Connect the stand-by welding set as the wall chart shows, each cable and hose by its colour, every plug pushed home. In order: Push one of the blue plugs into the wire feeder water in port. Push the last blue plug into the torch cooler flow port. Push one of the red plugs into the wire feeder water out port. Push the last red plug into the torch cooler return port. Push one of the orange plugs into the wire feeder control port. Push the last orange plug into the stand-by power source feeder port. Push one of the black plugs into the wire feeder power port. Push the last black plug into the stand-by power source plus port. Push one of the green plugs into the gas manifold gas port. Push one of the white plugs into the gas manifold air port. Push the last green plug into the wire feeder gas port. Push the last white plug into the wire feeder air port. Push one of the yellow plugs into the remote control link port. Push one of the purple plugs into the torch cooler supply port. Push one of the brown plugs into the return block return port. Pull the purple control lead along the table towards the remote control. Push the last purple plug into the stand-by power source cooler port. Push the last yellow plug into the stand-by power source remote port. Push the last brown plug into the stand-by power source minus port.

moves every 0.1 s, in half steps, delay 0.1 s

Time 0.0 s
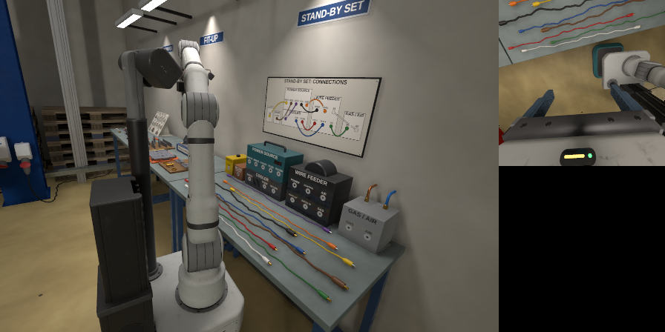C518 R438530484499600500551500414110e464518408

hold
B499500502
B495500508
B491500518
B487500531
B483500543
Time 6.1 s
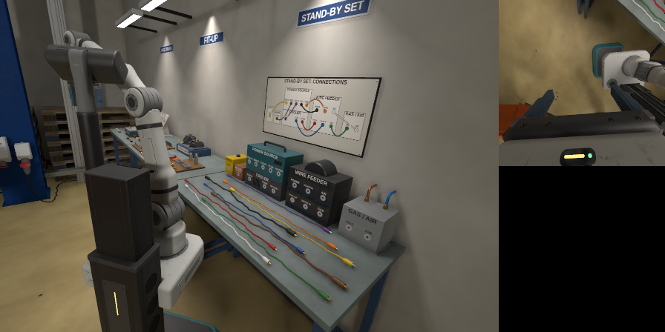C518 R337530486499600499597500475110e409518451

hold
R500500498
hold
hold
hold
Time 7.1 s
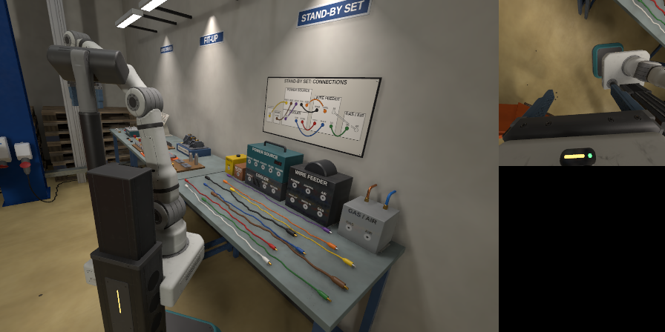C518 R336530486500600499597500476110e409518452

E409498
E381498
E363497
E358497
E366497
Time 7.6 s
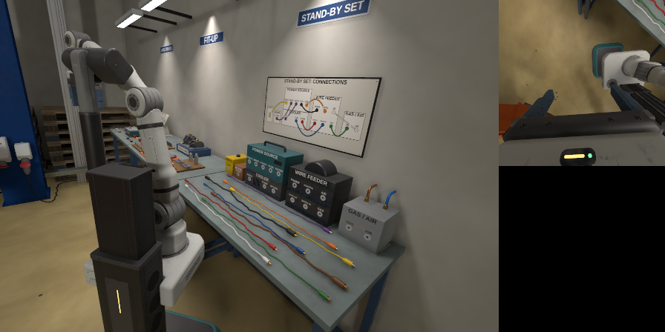C518 R336530485500600499597500476110e409518452

E388498
E420499
hold
hold
hold
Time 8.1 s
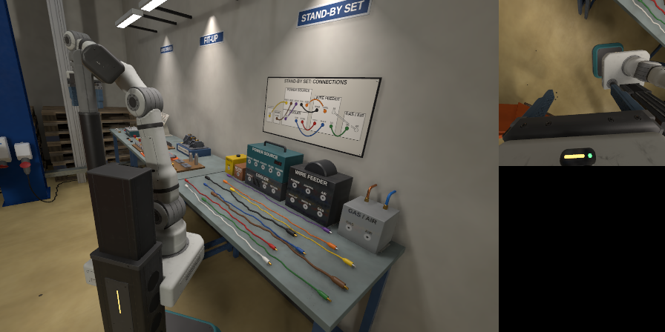C518 R336530485500600499597500476110e409518451

hold
hold
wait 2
R502500516500502500460
R503500535500506500460
R502500566503510499460
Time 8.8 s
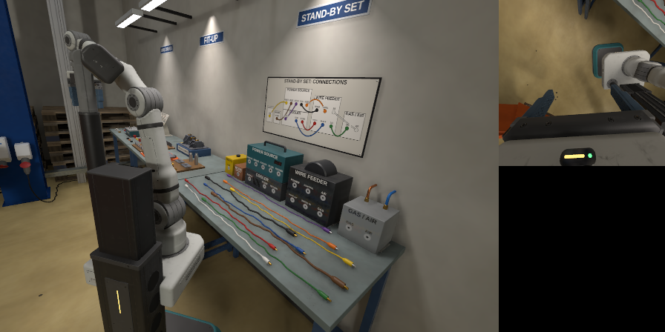C518 R336530488499600499597500475103e408519453

R503500590506514499460
R507504603506518499460
R515508608506518499460
R525512607504520498461
R533516603504520498500
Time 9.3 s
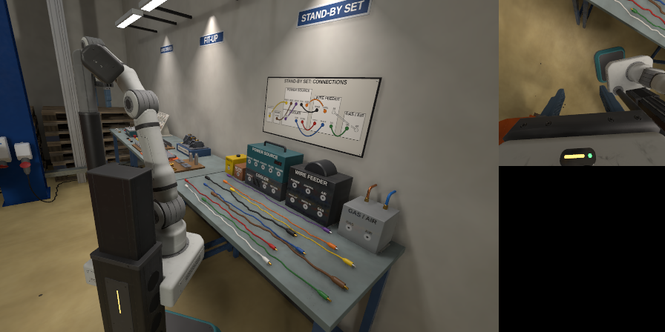C518 R339531513500600503592501461058e400522464

R547522596504520498500
R562530584505520496500
R576538567505520496500
R583542552507522497500
R592546534507522497500
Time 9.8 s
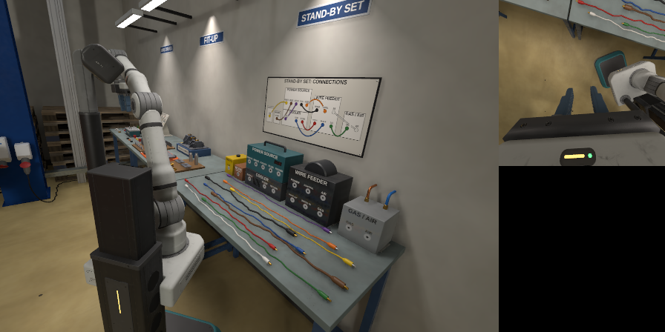C518 R354540536504600505583500444032e407522468

R597548520505522496500
R598548507505522496500
R597548499505522496500
R599548488505524496500
R598548483503524495500
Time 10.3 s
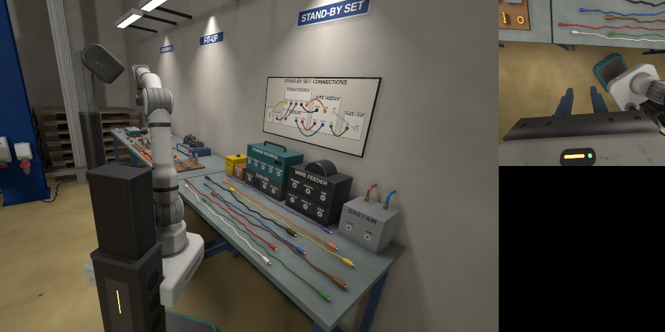C518 R380553540508599508569500428032e420517454

R596546477503524495500
R597546473503524495500
R596544467503524495500
R593544463503524495500
R592544462504524493500
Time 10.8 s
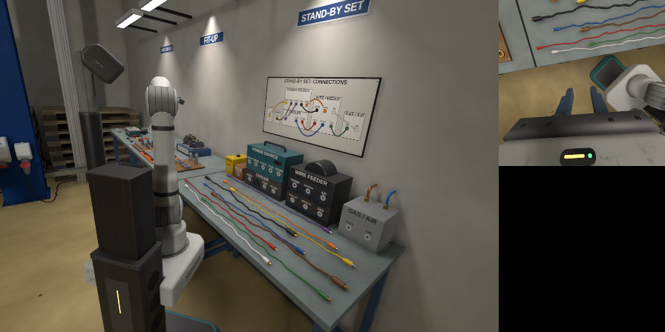C518 R407566532514599509551501414032e428517438

R593542461503524492500
R592542458502524494500
R592542455502524494500
R591540452502526494500
R590538451502526494500
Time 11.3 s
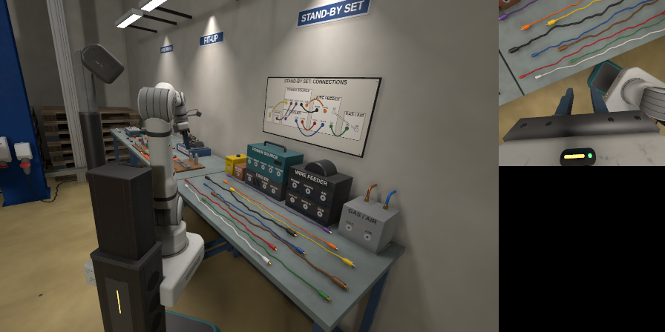C518 R432578521520598507530501405032e427519423

R590540451500524493500
R591538449500524493500
R589538448500526493500
R587538447500526493500
R588538446500524493500
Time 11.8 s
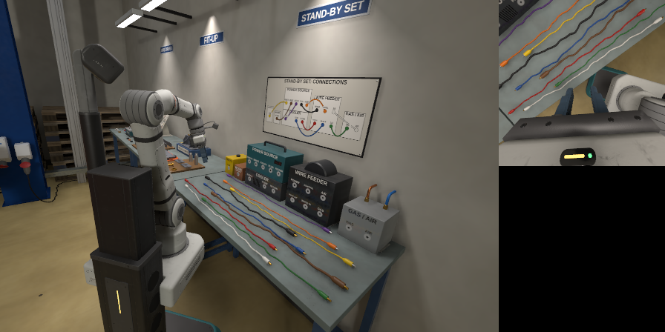C518 R456589507526596502507501400032e419521416

R588536446500524493500
R588534446497524493500
R589536444497524493500
R589536444499524494500
R588534443498524492500
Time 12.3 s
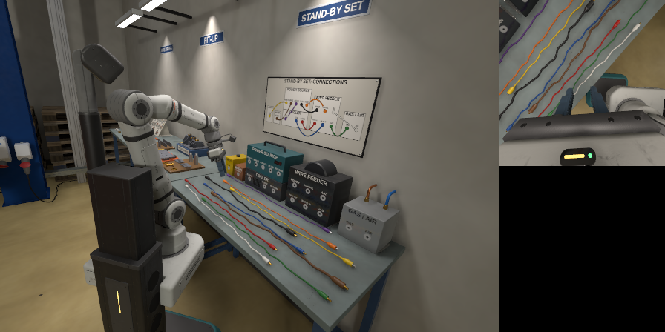C518 R480600492531595495484500401032e410520422

R588534443498524492500
R588536443497524493500
R589534441497524493500
R589534441497522493500
R589534441497522493500
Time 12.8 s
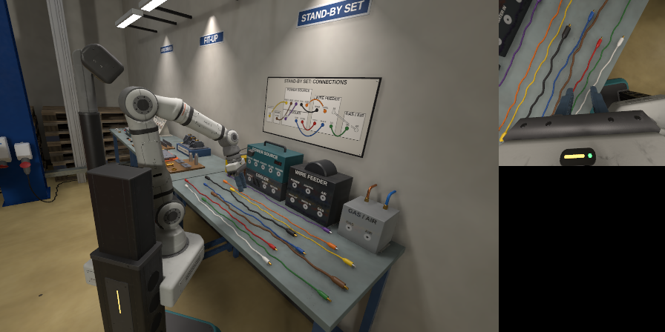C518 R503609476534593487462500407032e415517436

R589534441496522495500
R589534441496522495500
R589536441496522495500
R589536441497522493500
R589536441497520493500
